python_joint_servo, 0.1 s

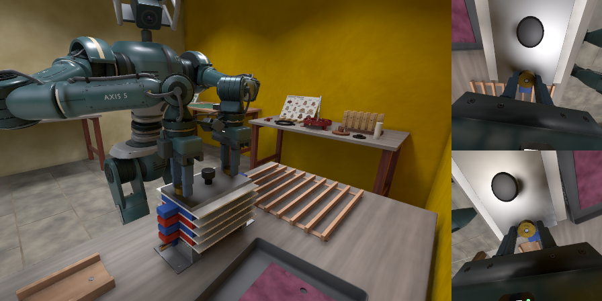R joints 72 47 -73 99 79 -96 -27, 473 -231 174, -1 0 -100, 97 -24 -1, 42. L joints 79 -3 -82 65 77 -93 -38, 489 -78 171, -1 -1 -100, -97 26 0, 31. Torso joints 467. Base. Camera 828 -519 406, -59 74 -31, 78 63 2
right.servo_j([1.250, 0.826, -1.268, 1.727, 1.371, -1.673, -0.466])
right.gripper.move(0.042)
left.servo_j([1.380, -0.057, -1.425, 1.128, 1.340, -1.624, -0.664])
left.gripper.move(0.031)
torso.move(0.467)
base.move(0.000, 0.000, 0.000)

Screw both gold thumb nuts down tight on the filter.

right.gripper.move(0.054)
left.servo_j([1.380, -0.058, -1.424, 1.127, 1.340, -1.625, -0.648])
left.gripper.move(0.054)
